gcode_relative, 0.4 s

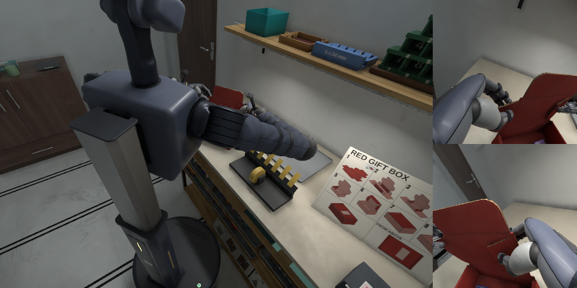R 607 -83 163, 6 85 -53, 100 -7 0, 2, tips 14 38 122, 22 56 125, 5 55 123, -10 42 56, -22 42 51. L 623 99 188, -6 -83 -56, -100 6 1, 8, tips 14 -35 124, 22 -59 125, 4 -57 125, -10 -43 56, -22 -41 51. Base. Camera -355 -392 807, 68 30 -67, 42 -91 2

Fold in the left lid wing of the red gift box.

T1 G91 G1 X0.3 Y-0.1 Z0.0 A0.1 B-0.1 C0.0 S0.0
T1 M100 (index) 0.7 -1.0 -1.0
T1 M100 (middle) -0.2 -1.0 -1.8
T1 M100 (ring) 0.1 1.0 -0.2
T2 G91 G1 X-1.9 Y15.6 Z-23.4 A-2.7 B0.5 C0.0 S21.6
T2 M100 (index) 1.7 -1.0 0.0
T2 M100 (middle) 2.0 -2.1 0.0
T2 M100 (ring) 0.0 0.5 5.4
T2 M100 (little) -0.2 -0.1 3.7
